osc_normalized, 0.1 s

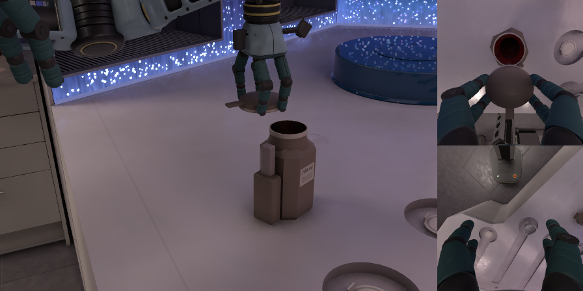R 409 53 396, 0 0 -100, 0 100 0, 112, tips 19 -66 131, 19 66 131, -19 66 131, -19 -66 131. L 493 536 238, 0 0 -100, 71 -71 0, 61, tips 20 37 130, 19 -40 131, -19 -39 131, -19 38 131. Camera 738 -213 517, -36 83 -42, 92 39 -3

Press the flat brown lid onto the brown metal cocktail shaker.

[0.000, 0.000, 0.000, 0.000, 0.000, 0.000, -1.00, 0.000, 0.000, 0.000, 0.000, 0.000, 0.000, 0.000, 0.000, 0.000, 0.000, 0.000, 0.000, 0.040, 0.042, -0.041, 0.033, -0.041, 0.000, 0.17, 0.000, 0.000, 0.000, 0.000, 0.000, 0.006, 0.000, 0.000, 0.000, 0.000, 0.000, 0.000]
